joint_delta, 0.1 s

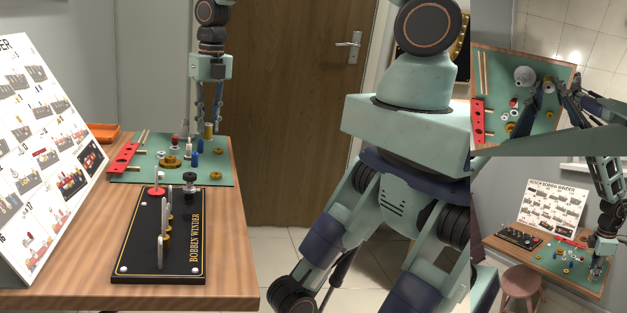R joints 57 38 -4 107 4 35 -157, 266 -412 847, 0 0 -100, -100 -6 0, 26. Torso joints 360. Base. Camera 689 492 1137, -46 -81 -35, -88 47 7

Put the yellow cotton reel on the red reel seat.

R500491500501499508501497 B500500500
